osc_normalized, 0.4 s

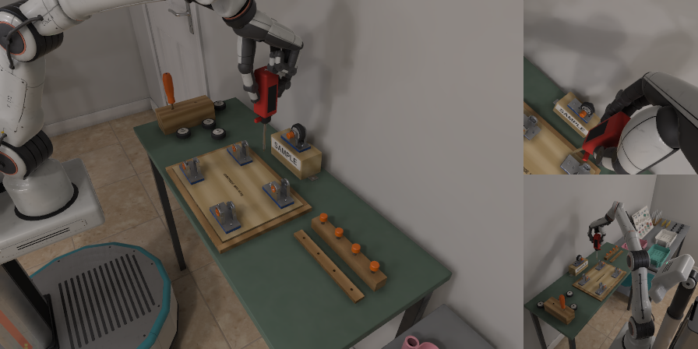R 600 -354 298, -2 0 -100, 98 18 -2, 36, tips 23 37 177, 34 94 178, 8 94 178, -15 61 80, -31 59 72. Base. Camera 202 -1009 665, 39 68 -62, 85 -52 -3

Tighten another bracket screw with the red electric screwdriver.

[-0.001, -0.104, -0.302, -0.006, -0.006, -0.008, 0.70, 0.000, 0.000, 0.000, 0.000, 0.000, 0.000, 0.000, 0.000, 0.000, 0.000, 0.000, 0.000, 0.000, 0.000, 0.000, 0.000, 0.000, 0.000]
